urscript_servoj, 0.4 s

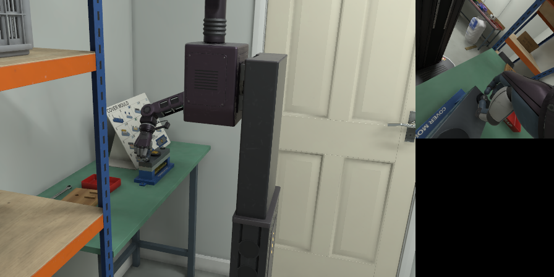R joints 34 59 -58 78 108 -68 -99, 394 -284 93, 0 1 -100, -14 99 1, 6, tips 15 27 90, 14 55 91, 5 36 62, -8 34 55, -18 33 50. Torso joints 811. Base. Camera -247 1107 663, 25 -92 -30, -96 -28 4
servoj([0.5919, 1.0310, -1.0049, 1.3600, 1.8842, -1.1797, -1.7194])
rq_move(236)
set_thumb([0.015, 0.027, 0.090])
set_index([0.014, 0.055, 0.091])
set_middle([0.005, 0.036, 0.062])
set_ring([-0.008, 0.034, 0.055])
set_little([-0.018, 0.033, 0.050])
set_torso([0.811])
set_base([0.000, 0.000, 0.0000])

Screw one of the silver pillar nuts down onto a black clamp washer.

servoj([0.5947, 1.0309, -1.0067, 1.3628, 1.8720, -1.1817, -1.7109])
rq_move(255)
set_thumb([0.016, 0.034, 0.087])
set_index([0.017, 0.045, 0.088])
set_middle([0.005, 0.036, 0.058])
set_ring([-0.008, 0.034, 0.052])
set_little([-0.017, 0.033, 0.048])
set_base([0.000, 0.000, 0.0003])
